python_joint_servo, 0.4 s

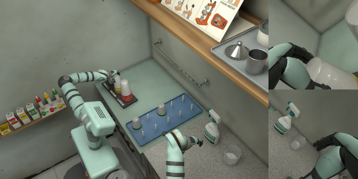R joints 111 95 -56 112 139 -116 85, 411 -296 439, 0 0 -100, 100 0 0, 81, tips 13 -10 103, 18 89 104, 3 90 105. L joints 90 119 -109 103 59 -32 76, 424 633 156, 20 14 -97, -83 -50 -25, 54, tips 13 -5 105, 17 -71 105, 4 -71 106. Torso joints 254. Base. Camera 4 -737 1478, 26 64 -72, 87 -48 -12
right.servo_j([1.935, 1.662, -0.983, 1.955, 2.419, -2.022, 1.476])
right.gripper.move(0.081)
right.move_thumb(0.013, -0.010, 0.103)
right.move_index(0.018, 0.089, 0.104)
right.move_middle(0.003, 0.090, 0.105)
left.servo_j([1.573, 2.076, -1.908, 1.802, 1.026, -0.561, 1.322])
left.gripper.move(0.054)
left.move_thumb(0.013, -0.005, 0.105)
left.move_index(0.017, -0.071, 0.105)
left.move_middle(0.004, -0.071, 0.106)
torso.move(0.254)
base.move(0.000, 0.000, 0.000)

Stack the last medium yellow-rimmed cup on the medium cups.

right.servo_j([1.936, 1.659, -0.984, 1.954, 2.418, -2.024, 1.478])
left.servo_j([1.563, 2.060, -1.927, 1.796, 0.975, -0.542, 1.370])
left.gripper.move(0.039)
left.move_thumb(0.013, -0.013, 0.105)
left.move_index(0.017, -0.066, 0.105)
left.move_middle(0.004, -0.067, 0.105)
